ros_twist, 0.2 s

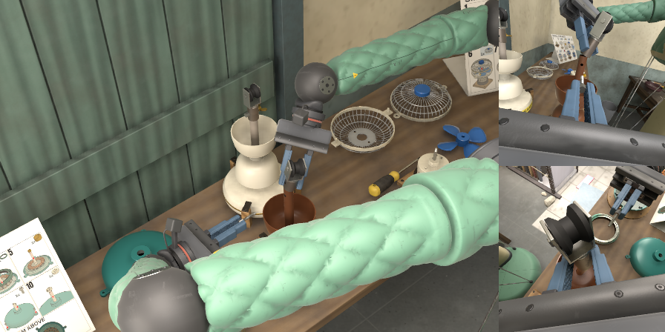R 499 395 341, -44 54 -71, 58 78 23, 26. L 481 531 301, 19 -98 0, -98 -19 0, 9. Camera -432 891 1440, 65 -28 -70, -45 -89 -6

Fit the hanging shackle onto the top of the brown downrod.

right_twist: {linear: {x: 0.024, y: 0.003, z: -0.003}, angular: {x: 0.00, y: 0.00, z: 0.00}}
right_gripper: {position: 0.000}
left_twist: {linear: {x: 0.000, y: 0.000, z: 0.000}, angular: {x: 0.00, y: 0.00, z: 0.00}}
left_gripper: {position: 0.000}
